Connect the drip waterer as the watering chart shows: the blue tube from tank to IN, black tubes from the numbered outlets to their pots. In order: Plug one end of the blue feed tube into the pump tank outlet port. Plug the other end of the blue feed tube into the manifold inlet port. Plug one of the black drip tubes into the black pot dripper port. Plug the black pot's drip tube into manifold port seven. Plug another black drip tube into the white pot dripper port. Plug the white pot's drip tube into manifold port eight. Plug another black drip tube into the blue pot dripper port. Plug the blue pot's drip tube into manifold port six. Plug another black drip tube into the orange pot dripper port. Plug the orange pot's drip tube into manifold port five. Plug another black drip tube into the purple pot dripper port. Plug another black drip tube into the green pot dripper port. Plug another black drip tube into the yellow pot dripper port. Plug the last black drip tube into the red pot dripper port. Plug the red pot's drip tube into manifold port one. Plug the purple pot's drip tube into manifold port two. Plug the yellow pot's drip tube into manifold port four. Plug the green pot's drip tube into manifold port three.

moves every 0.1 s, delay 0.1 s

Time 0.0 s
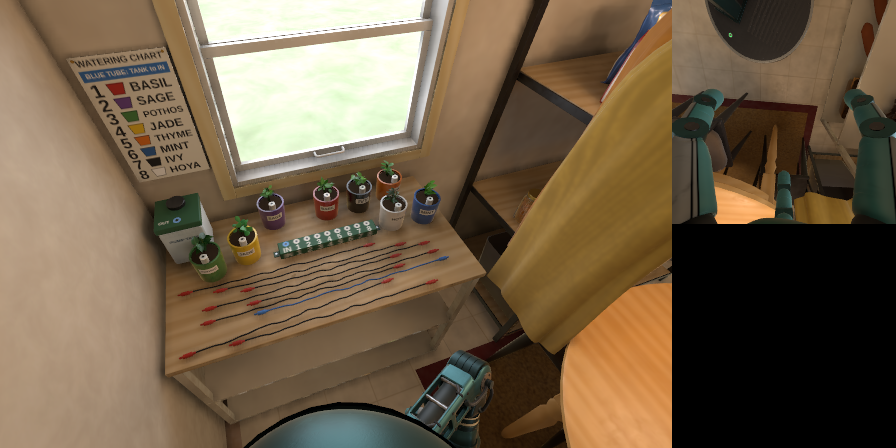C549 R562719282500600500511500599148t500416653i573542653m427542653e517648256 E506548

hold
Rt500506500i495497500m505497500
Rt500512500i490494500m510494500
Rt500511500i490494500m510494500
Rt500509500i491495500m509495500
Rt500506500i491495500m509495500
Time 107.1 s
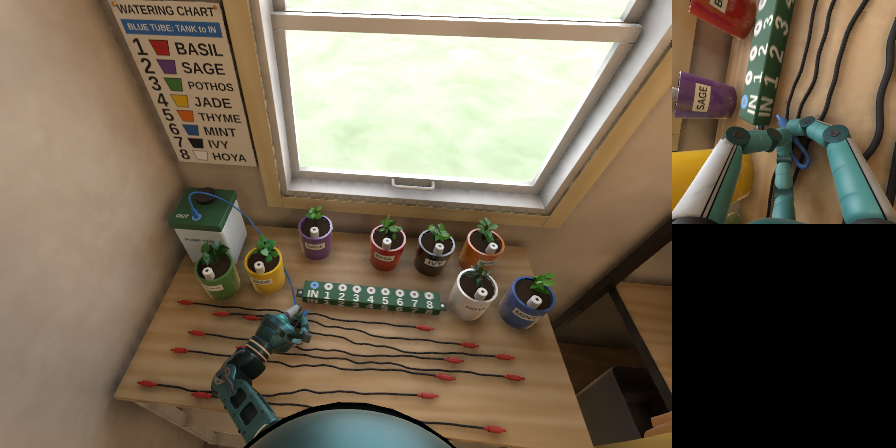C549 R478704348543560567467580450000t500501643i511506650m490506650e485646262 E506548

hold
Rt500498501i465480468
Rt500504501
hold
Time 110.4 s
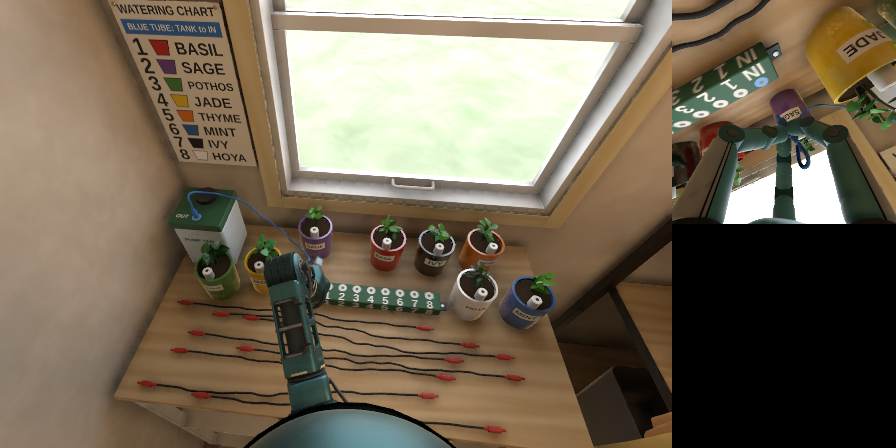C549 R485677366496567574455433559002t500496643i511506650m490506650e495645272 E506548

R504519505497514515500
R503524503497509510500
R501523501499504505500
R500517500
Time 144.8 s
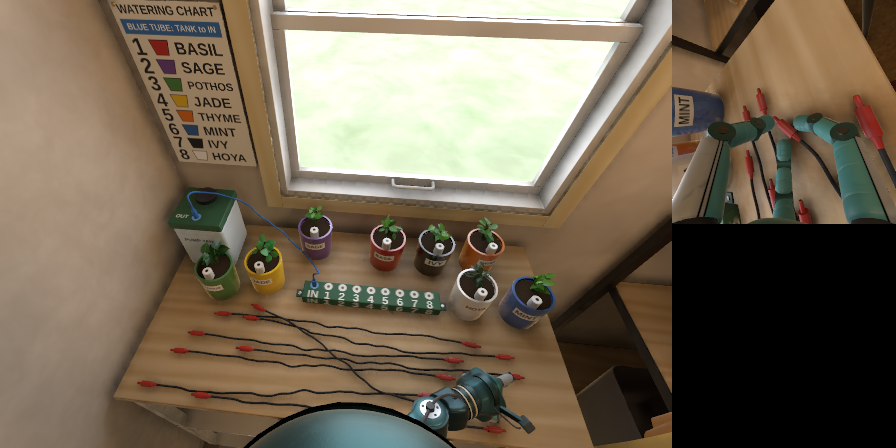C549 R593704304563572529434569470027t500478652i519511652m481511652e500650240 E506548

R502506501
Ri503502502m498501502
Rm497502502
Ri504502502
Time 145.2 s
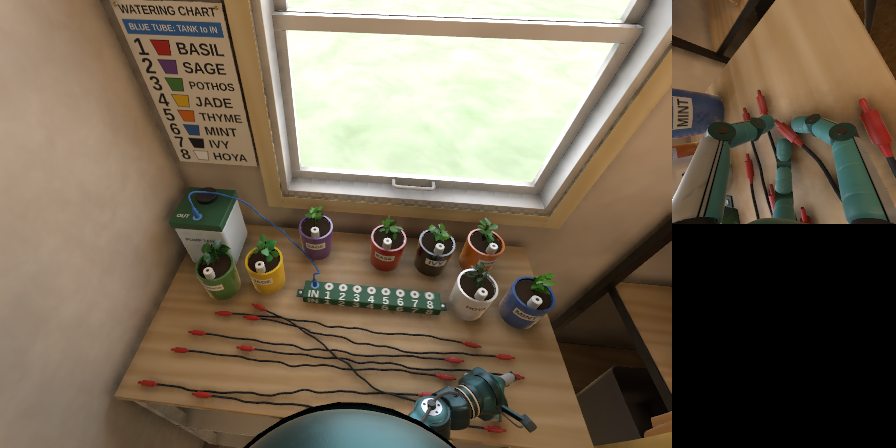C549 R595705304563572529434570471024t500478652i517510651m483510651e502650242 E506548

R500505500t500503500i501501502m499501502
Rt500508500i496498502m504497502
Rt500505500i499499501m501499501
Rt500509496i490494495m510494495
Rt500519489i477487484m523487484
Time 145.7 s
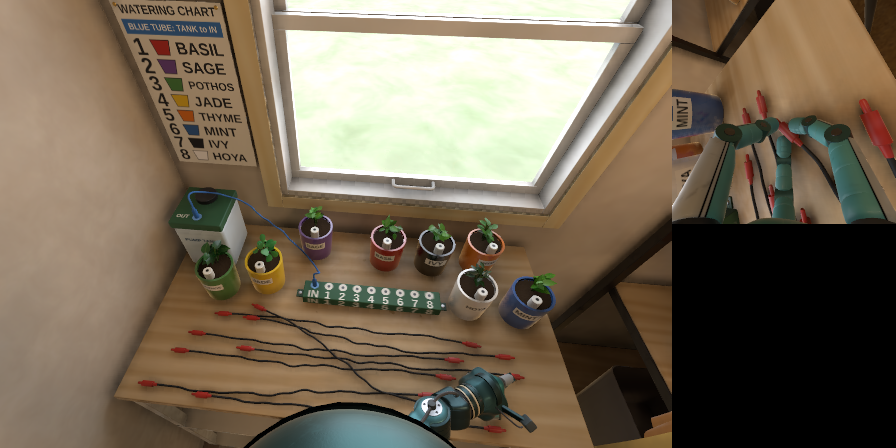C549 R595705304563572529434570471015t500484652i514508652m486508652e502650242 E506548

Rt500528481i466481471m534481471
Rt500523484i465480468m535480468
hold
Rt500520486
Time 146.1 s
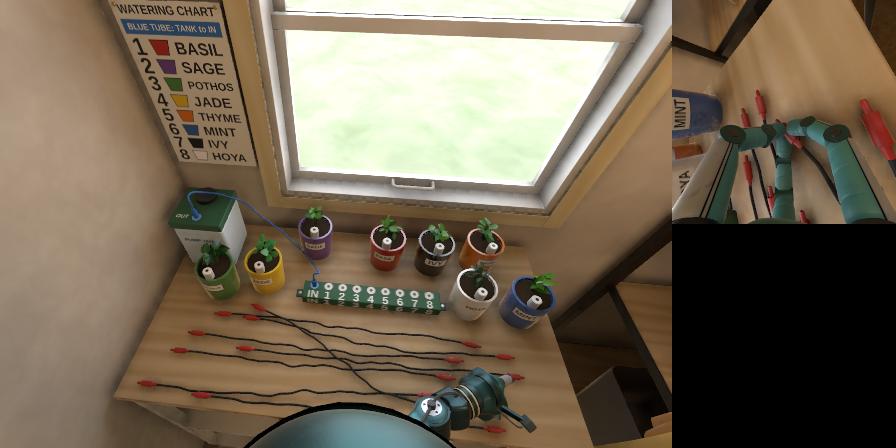C549 R595705304563572529434569470005t500493648i511506649m489506650e502650242 E506548

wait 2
Rt500493500
Rt500490500
Rt500488500
Rt500494500
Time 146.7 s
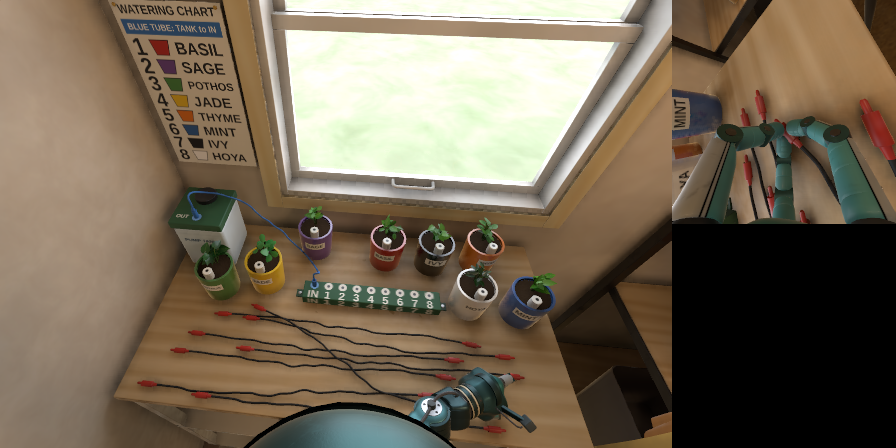C549 R595705304563572529434569470008t500489647i511506649m489506650e502650242 E506548

Rt500503500
Rt500506500
hold
hold
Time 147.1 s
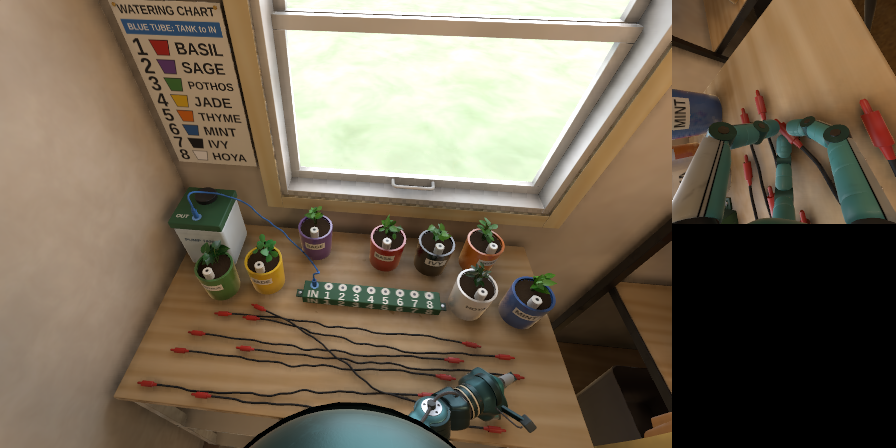C549 R595705304563572529434569470010t500486648i511506649m489506650e502650242 E506548

hold
R499498499
R498494499
R498488499
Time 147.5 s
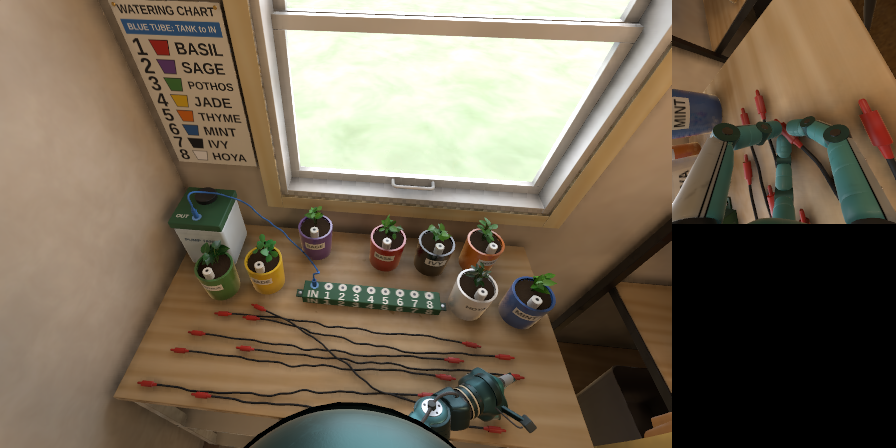C549 R594705304563572529434569470008t500488648i511506649m489506650e501650241 E506548

R498482500501500500500
R498474503503501501500
R498469506505501501500
R499465510509502502500
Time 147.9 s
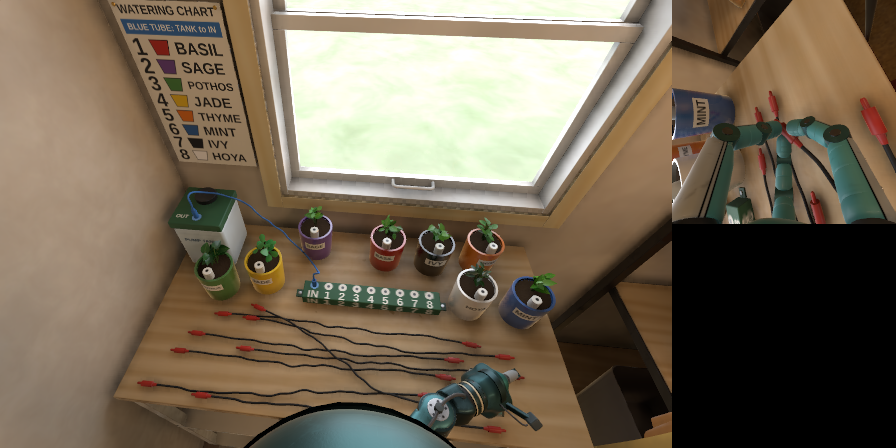C549 R594696305562572530433569473008t500488648i511506649m489506650e499650239 E506548

R500462515513503504500
R501460521517503507500
R501458527520504510500
R501458531523505514500
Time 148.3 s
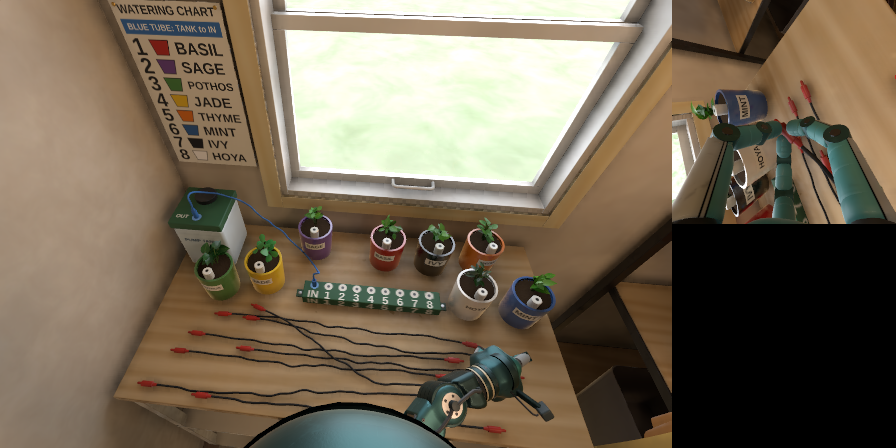C549 R594680312559569542427568490008t500488648i511506649m489506650e499650239 E506548

R500459535524504517500
R500461538524504519500
R499463539523504521500
R498466539522504523500
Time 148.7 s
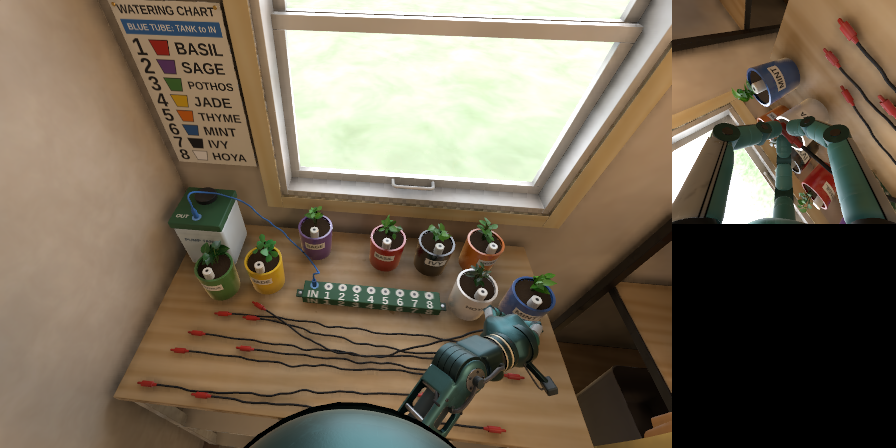C549 R593663327545564562413547515008t500488648i511506649m489506650e506650246 E506548

R497468540521504525500
R496471540519504526500
R495475540516505528500
R493479539514506529500
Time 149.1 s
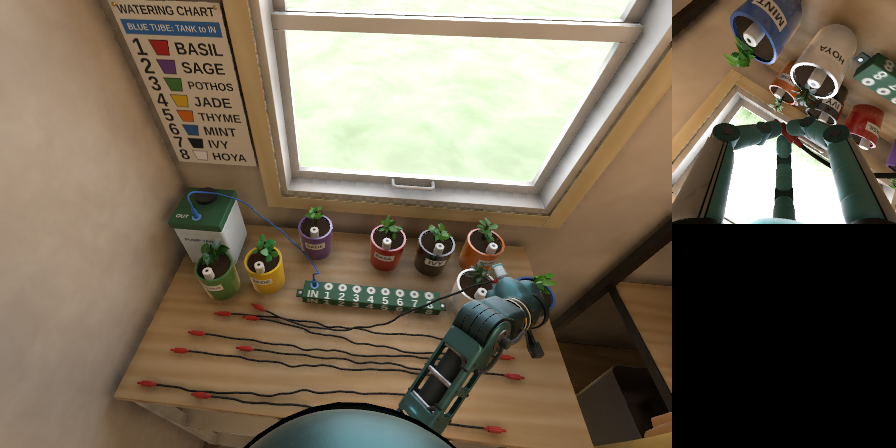C549 R591650345528557578405506529008t500488648i511506649m489506650e517647259 E506548

R492482539512506530500
R491486538509507531500
R490488537506508532500
R489493534503509532500
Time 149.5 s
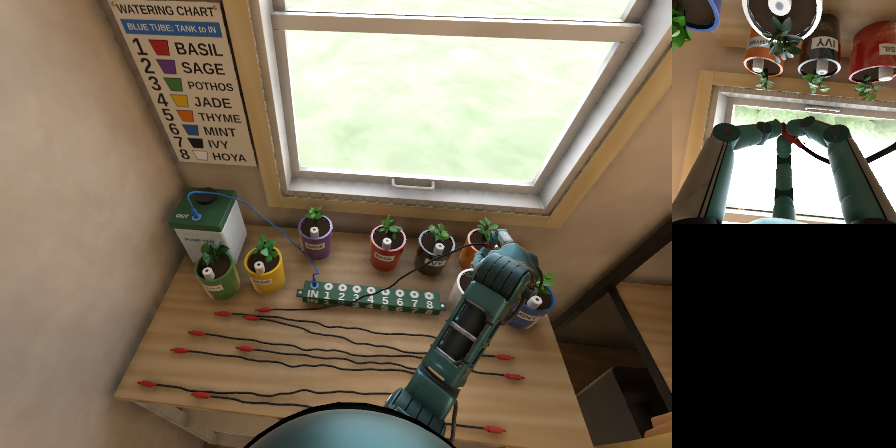C549 R587643361512552585416460536008t500488648i511506649m489506650e528641273 E506548

R488496533500510532500
R486500532497511532500
R485504530495512531500
R484513526492514529500
